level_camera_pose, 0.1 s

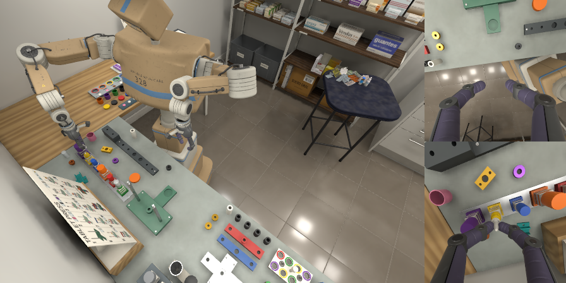R -641 930 658, 0 100 0, 50 0 -87, 4, tips 0 -9 146, 0 11 147. L -90 778 566, 0 100 0, -71 0 70, 32, tips 0 25 146, 0 -24 146. Base. Camera 1081, 3 80 60, 100 -4 0
R340732414500600500550500413004t500500500i500500500 L477695391500600500429500570032t500500500i500500500 B500500500

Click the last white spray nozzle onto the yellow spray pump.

R339733414500600500550500413000t500506497i500491496 Lt500499500i500501500
